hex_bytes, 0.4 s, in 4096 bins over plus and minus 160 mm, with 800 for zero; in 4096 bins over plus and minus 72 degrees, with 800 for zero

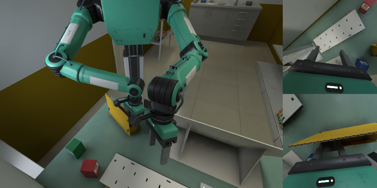R -57 595 456, -14 98 -12, -63 0 77, 44. L 46 439 213, -6 94 -33, -36 29 89, 71. Base. Camera 672, -1 67 74, 100 1 0

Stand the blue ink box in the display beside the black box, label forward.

8007FF7F97FB7F97FD7CE8008008008008008005AB800800800
